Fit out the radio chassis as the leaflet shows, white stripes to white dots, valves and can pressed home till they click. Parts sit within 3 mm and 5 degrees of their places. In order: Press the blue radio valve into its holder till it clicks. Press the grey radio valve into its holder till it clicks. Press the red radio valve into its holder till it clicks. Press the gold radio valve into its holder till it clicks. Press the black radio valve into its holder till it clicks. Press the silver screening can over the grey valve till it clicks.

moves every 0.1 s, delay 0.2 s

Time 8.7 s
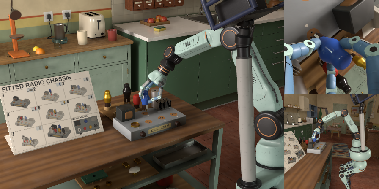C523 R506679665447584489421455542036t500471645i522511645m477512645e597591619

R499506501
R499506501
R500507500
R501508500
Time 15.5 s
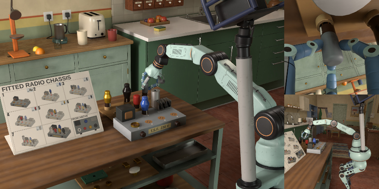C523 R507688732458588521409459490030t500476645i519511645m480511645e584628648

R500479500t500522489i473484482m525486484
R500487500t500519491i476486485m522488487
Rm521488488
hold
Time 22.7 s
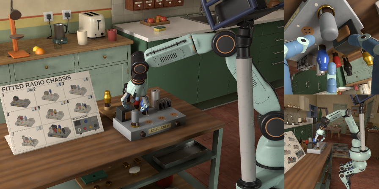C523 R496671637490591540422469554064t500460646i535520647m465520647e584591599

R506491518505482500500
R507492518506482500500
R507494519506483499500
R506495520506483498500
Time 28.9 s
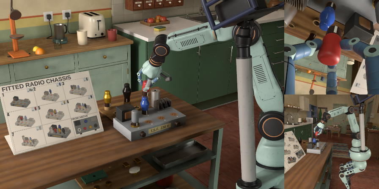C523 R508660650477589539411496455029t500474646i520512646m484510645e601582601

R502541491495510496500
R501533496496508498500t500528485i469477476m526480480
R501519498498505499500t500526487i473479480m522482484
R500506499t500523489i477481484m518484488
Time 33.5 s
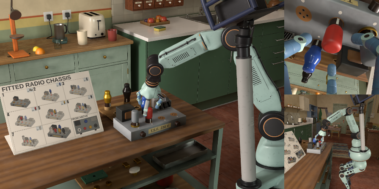C523 R509679644489593534405500469074t500454647i539523646m461523647e592587603

R481481525510488508500
R478488530510488508500
R475492533510486507500
R472495537508485504500
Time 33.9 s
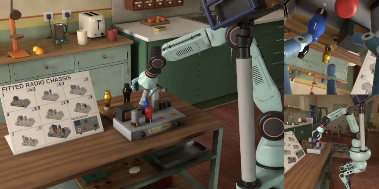C523 R500668655470585543414496449075t500455647i539523646m461523647e596585603

R470499540506485502500
R468502542504484500500
R469503541503484499500
R474504535502486500500
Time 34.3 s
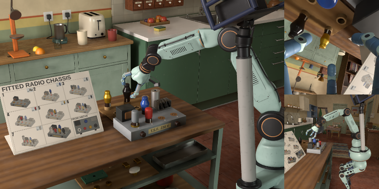C523 R487666672458580542428499430075t500455647i539523646m461523647e588592610

R480505528502489502500
R489504516502494502500
R496502506
hold
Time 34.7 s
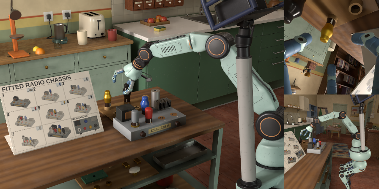C523 R478668683451579537440500420075t500455647i539523646m461523647e581600617

R500500500
R498501501t500505500i496497500m504497500
R490506507
R481512514t500505500m504497500
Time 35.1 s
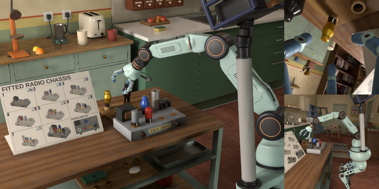C523 R477668684451579537440500420073t500455647i539523646m461522647e581600618

R476516519t500505500i496498500m505498500
R474517520t500505500i496498500m505498500
R475519519t500506500i496498500m505498500
R476521517t500506500i496498500m504497500
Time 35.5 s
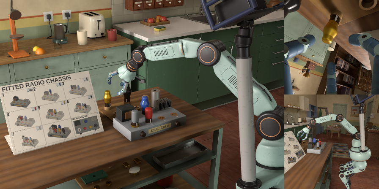C523 R468674691451579537440500420061t500462647i534520646m467519647e571613623

R479524516t500506500i496498500m504497500
R483527514t500506500i496498500m504497500
R488527509t500506500i496498500m505497500
R494524505t500506500i496498500m505498500
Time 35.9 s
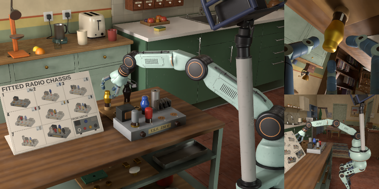C523 R459684698451579537440500420049t500470647i530517646m472516647e562631628

R498514502t500506500i496498500m505498500
Rt500501500i496498500m505497500
Rt500506497i494496498m507496497
Rt500518492i479487491m522487489
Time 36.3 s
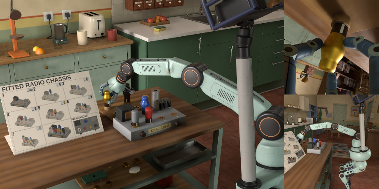C523 R457691699451579537440500420040t500475647i526516647m476514647e560636629

Rt500529484i467481479m533481477
Rt500531482i463479474m536478473
R500497500t500530483i464479475m535478474
R500493500m534478475
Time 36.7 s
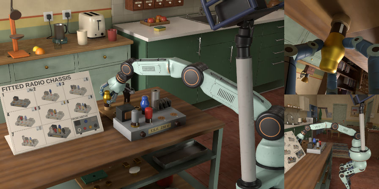C523 R457691699451579537440500420036t500477646i525515646m479514645e560636629

R500486500
R500481500
R500478500
R500479500
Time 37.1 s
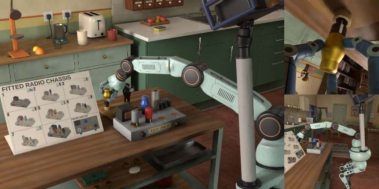C523 R457685699451579537440500420035t500477646i525515646m479514645e561635629

R500487500
hold
hold
hold
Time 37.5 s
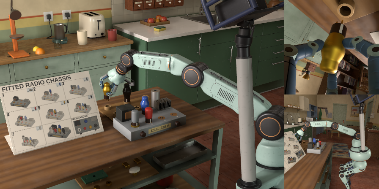C523 R457680699451579537440500420035t500477646i525515646m479514645e560635629

R507487495500502500500
R516474489500504501500
R526468482500506502500
R533471477501507502500m533477475
R537475475501507503500
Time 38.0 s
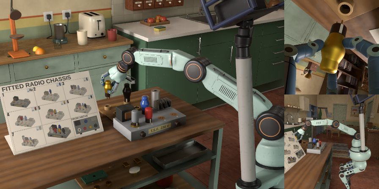C523 R462673696451578539437500422035t500477646i525515646m479514645e567618624

R539477473501506504500
R540480472501506503500
R541483472500507503500
R541486472499507502500
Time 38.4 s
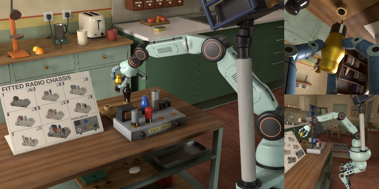C523 R478661685451574546430497429035t500477646i524515646m478514645e585595614

R542489472499507501500
R542493472498507499500
R542496472497507498500
R542501472496507497500
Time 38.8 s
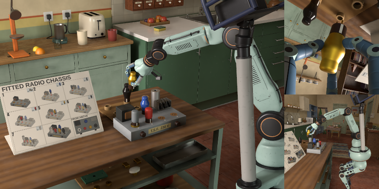C523 R496656673453572551423494437035t500477646i524515646m478514645e602583604

R542507472495507495500
R539517474495507494500
R534526477495507495500
R528536481495507495500
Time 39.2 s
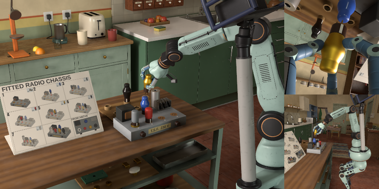C523 R515657661461576551417494445035t500477646i524515646m478514645e615578598

R520542486495507496500
R512542492497507497500
R505535496498505498500t500529484i464480475m533476476
R502521498
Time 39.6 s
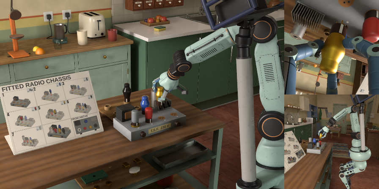C523 R526673653470581550411496454035t500477646i524515646m478514645e613578598

R501507499499501499500
hold
hold
R501502500501499499500
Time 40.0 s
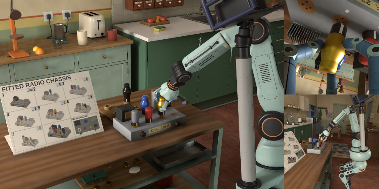C523 R527680653474583550410497458035t500477646i524515645m478513645e611579599

R501503500
R500503500501499499500
hold
R499503501
